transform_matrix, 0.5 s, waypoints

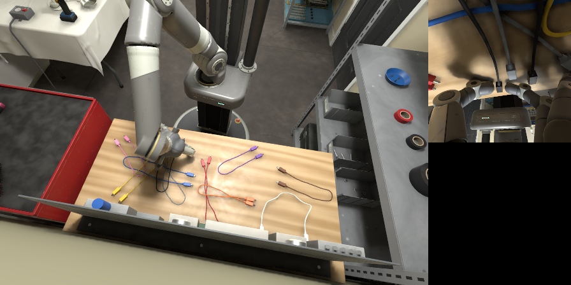R 405 -14 857, -49 6 -87, -21 -98 5, 19, tips 0 -22 158, 30 126 156, 0 20 160, -30 122 160. Base. Camera 760 216 1666, -45 -11 -89, -30 95 3
matrix: 0.847 -0.213 -0.488 0.405 -0.211 -0.976 0.059 -0.014 -0.488 0.053 -0.871 0.857; gripper: 0.019; thumb: 0.000 -0.022 0.158; index: 0.030 0.126 0.156; middle: 0.000 0.020 0.160; ring: -0.030 0.122 0.160
base: 0.000 0.000 0.000

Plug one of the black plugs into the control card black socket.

matrix: 0.846 -0.215 -0.488 0.405 -0.205 -0.976 0.075 -0.014 -0.493 0.037 -0.869 0.856; gripper: 0.007; thumb: 0.000 -0.017 0.158; index: 0.030 0.125 0.156; middle: 0.000 0.012 0.160; ring: -0.030 0.125 0.157
